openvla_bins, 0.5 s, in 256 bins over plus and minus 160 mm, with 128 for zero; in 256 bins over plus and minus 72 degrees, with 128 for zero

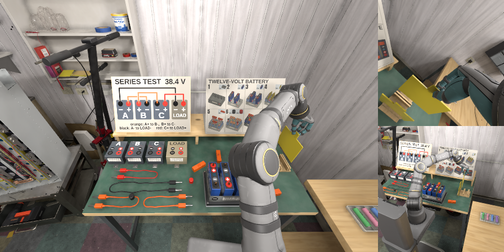R 446 26 637, 0 76 66, 100 -1 0, 0, tips 13 31 104, 17 42 105, 4 44 105. Base. Camera 690, 0 -76 -65

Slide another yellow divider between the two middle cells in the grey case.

37 146 93 128 128 128 0 128 128 128 128 129 129 128 128 128 128 128 128
